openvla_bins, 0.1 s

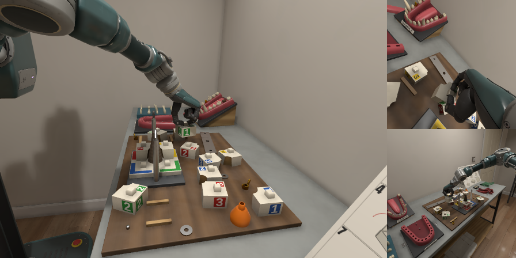R -27 -10 691, -5 94 34, 87 -12 47, 4, tips 18 33 106, 19 59 108, 7 45 63, -10 42 56, -22 42 51. Camera 1151, 5 -94 -34

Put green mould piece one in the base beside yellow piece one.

126 128 117 129 109 121 0 128 128 128 128 128 128 128 128 128 128 128 128 128 128 128
